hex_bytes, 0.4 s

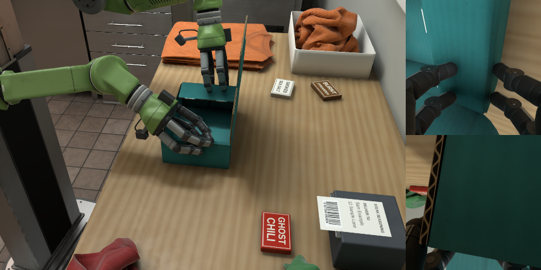R -2 546 648, 81 48 -34, 32 14 94, 4, tips 18 -3 144, 18 17 143, -18 3 147, -18 -6 149. L 36 529 864, 13 92 -38, 15 36 92, 36, tips 19 28 147, 18 -25 146, -18 -27 147, -18 27 147. Base. Camera 613, 0 63 78, 100 0 0

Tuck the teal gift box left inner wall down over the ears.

8017FC7FB800800800FFC80080080080080080080080080080080080089E8B097B67C66F881AF07FE7EE8078007E97FE800800800800800800800800800
